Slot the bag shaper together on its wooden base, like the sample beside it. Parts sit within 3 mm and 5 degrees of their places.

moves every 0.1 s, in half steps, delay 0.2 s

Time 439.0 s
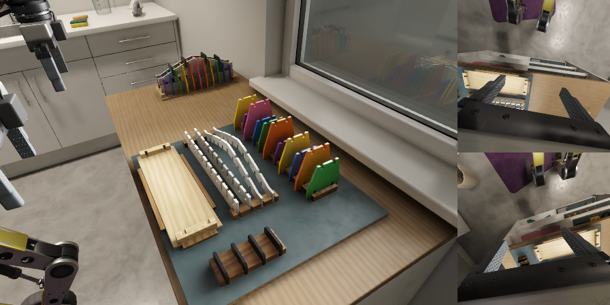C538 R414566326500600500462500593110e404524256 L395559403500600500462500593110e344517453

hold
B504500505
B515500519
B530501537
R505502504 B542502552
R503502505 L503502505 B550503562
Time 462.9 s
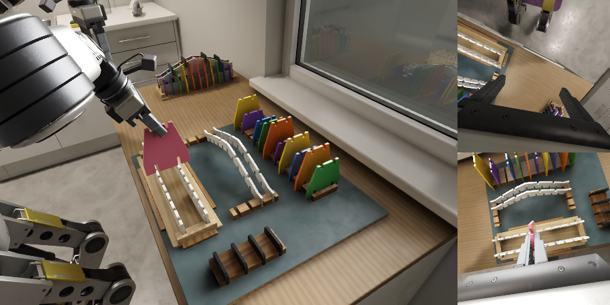C538 R453584380542588521546500411006e452519302 L403559443500600500436500577110e339517475

hold
hold
R499504503
R499510503
R501514502
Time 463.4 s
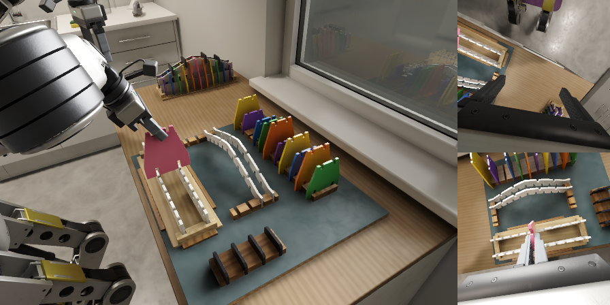C538 R453586380542588521546500411006e454521302 L403559443500600500436500577110e339517475

R500518500
R500526500
R500536500501498502500e513532502
R500540500e513536506
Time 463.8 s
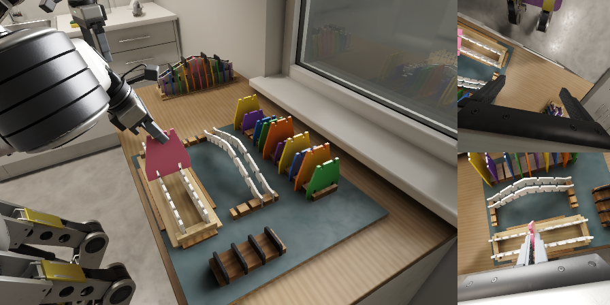C538 R453589380542588521545500411006e454522303 L403559443500600500436500577110e339517475

R500540500
R498530501
R498520501e506516506
R497510499500500500500e504514502
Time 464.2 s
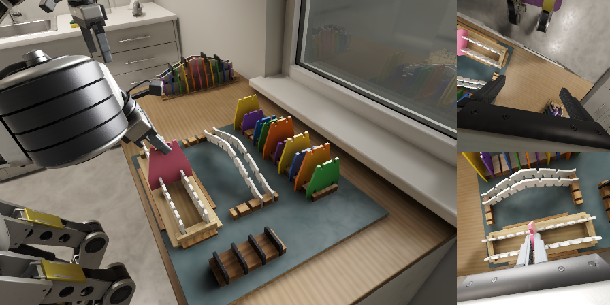C538 R453597380541588522546500411006e457527305 L403559443500600500436500577110e339517475

R500504500
hold
hold
R500504500500500500510
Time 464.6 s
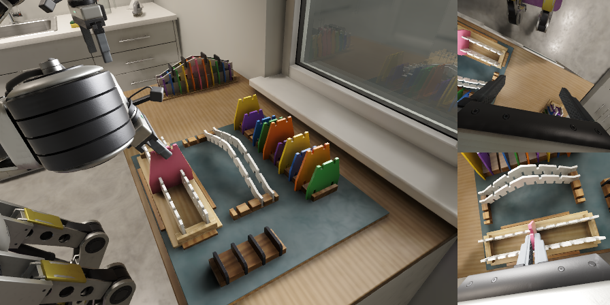C538 R453599380542588521546500411006e458530305 L403559443500600500436500577110e339517475

hold
hold
hold
R499486498
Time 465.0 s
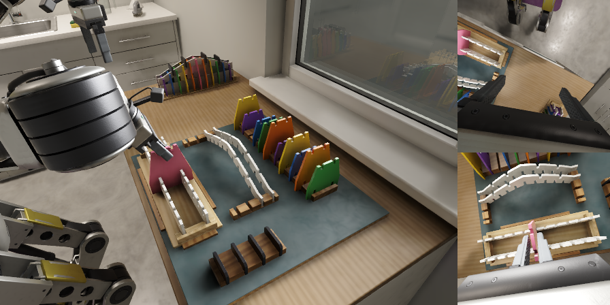C538 R453600380542588521546500411016e458530306 L403559443500600500436500577110e339517475

R500462500
R503448501
R505452501
R521468509
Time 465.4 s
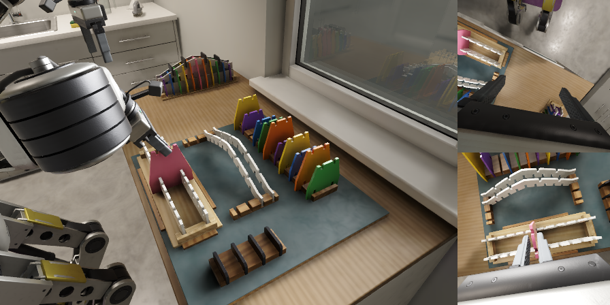C538 R453595380542588522546500411016e457529304 L403559443500600500436500577110e339517475

R545486518e498494501
R567496528e502498508
R585500536e507502517
R594502539499500503500e509502525
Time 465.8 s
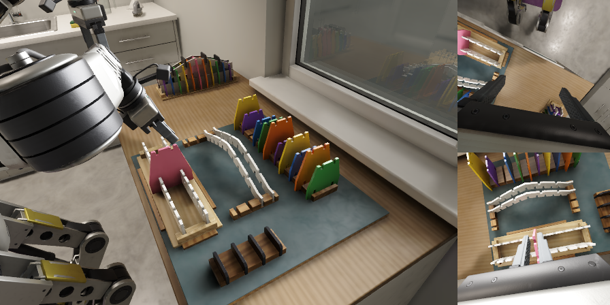C538 R460589383542588521546500411016e456526303 L403559443500600500436500577110e339517475

R598500538e510502529
R599500540e510502538
R597500541500500500500
R597500541
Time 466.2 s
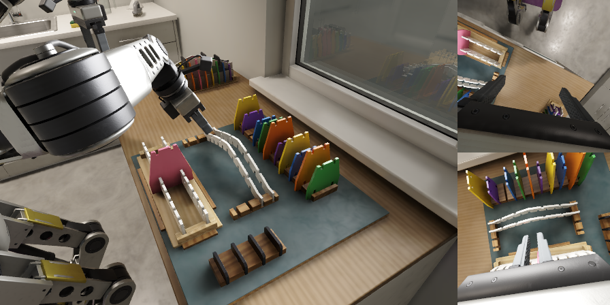C538 R480589391540589521546500411016e458527308 L403559443500600500436500577110e339517475

R597500541500500500500
R597500541
R597500541500500500500
R596500539
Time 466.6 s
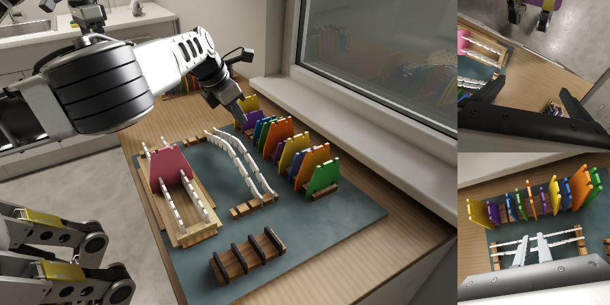C538 R501589400540590520546500411016e460528318 L403559443500600500436500577110e339517475

R594500539
R576504532500498500500
R552508523
R530516513
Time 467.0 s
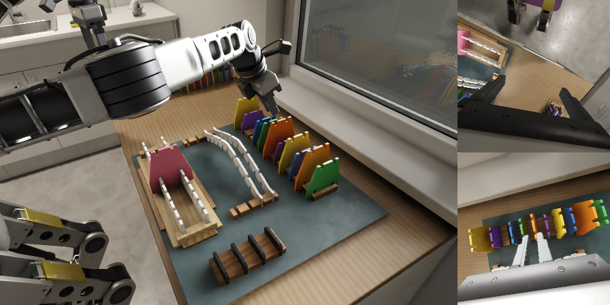C538 R521589408539590520546500411016e461533334 L403559443500600500436500577110e339517475

R513524506
R502524503
R500512500
hold
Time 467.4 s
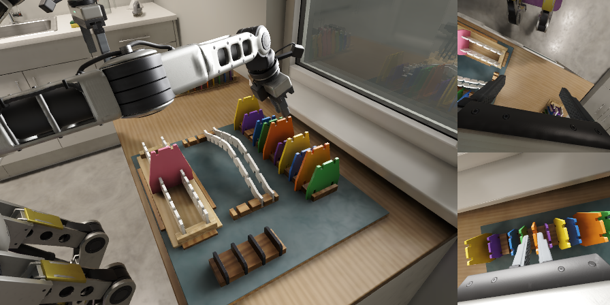C538 R527593411539590520547500412016e461538343 L403559443500600500436500577110e339517475

hold
hold
R500508500500502500500
R499518498
R497532499
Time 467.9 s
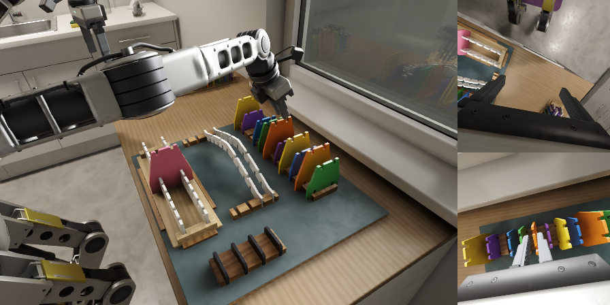C538 R527594411539590520546500411016e461539343 L403559443500600500436500577110e339517475

R500540500
R501534502
R500522500
R500508500
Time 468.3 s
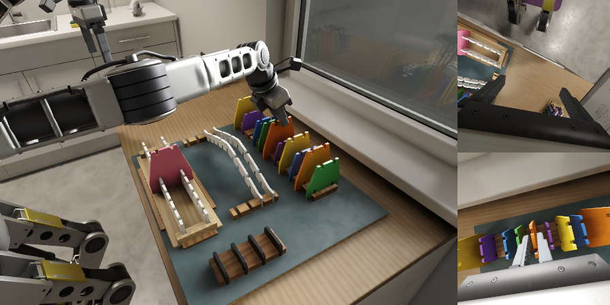C538 R526601411539590520546500411016e461541343 L403559443500600500436500577110e339517475

hold
hold
R500500500500500500484
hold
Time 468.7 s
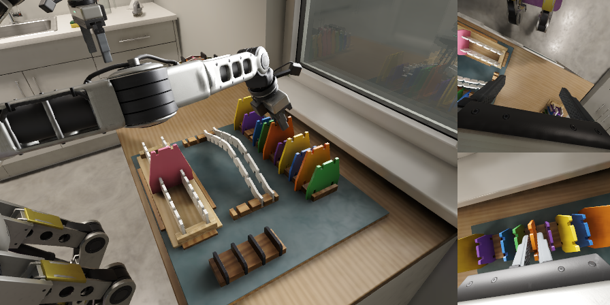C538 R527603411539590520546500411016e461543343 L403559443500600500436500577110e339517475

hold
hold
R500496500
R500476500
R497448499
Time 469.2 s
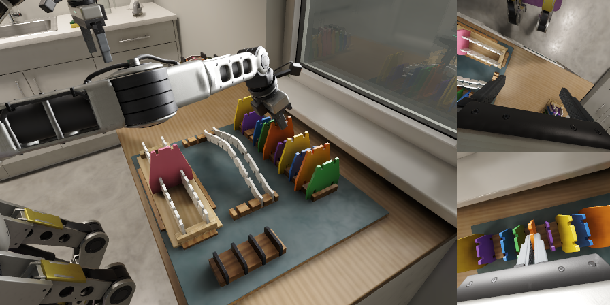C538 R526603411539590520546500411005e461543343 L403559443500600500436500577110e339517475

R486418496e497452486
R470402492e494436473
R444408483e495438450
R423424475
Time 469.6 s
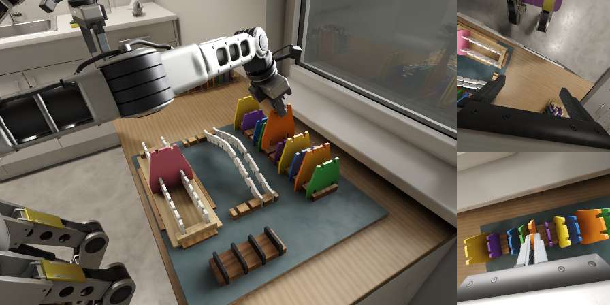C538 R525590410539590520546500411006e461537341 L403559443500600500436500577110e339517475

R412438472
R405446471
R402460471
R404472470
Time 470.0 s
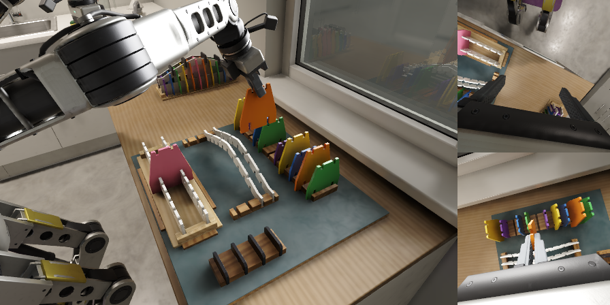C538 R508574405540590520546500411006e459525329 L403559443500600500436500577110e339517475

R405482471e487478457
R405484471e485478462
R403486472
R402488471
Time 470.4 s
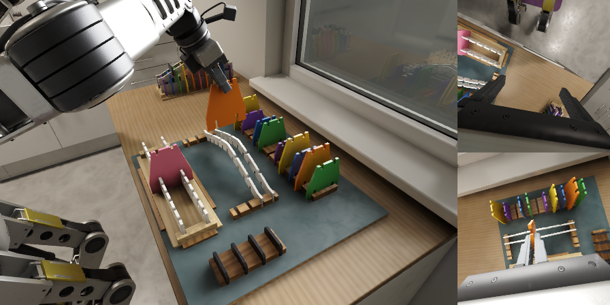C538 R487568399540590520546500411006e457519317 L403559443500600500436500577110e339517475

R404498470
R405510471
R409536474e494494490
R414560475
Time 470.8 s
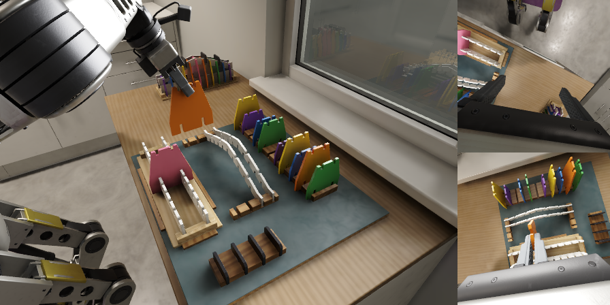C538 R467566392540589520546500411006e454517310 L403559443500600500436500577110e339517475

R434578480
R459584489499500503500
R481568495
R493542500
